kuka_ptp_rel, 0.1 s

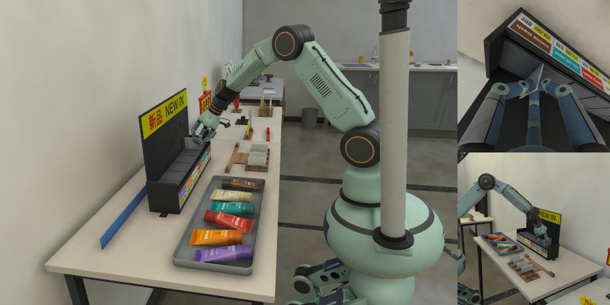R joints 20 28 91 42 31 -156, 608 -151 120, 49 13 -86, -25 97 0, 0, tips 0 -8 145, 5 4 145, -5 4 145. Torso joints 209. Base. Camera 29 900 567, 35 -85 -39, -93 -38 -1

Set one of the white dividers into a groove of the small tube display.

PTP_REL {A1 -0.02, A2 0.41, A3 0.17, A4 0.64, A5 -0.43, A6 -0.73}
GRIP(37.7)
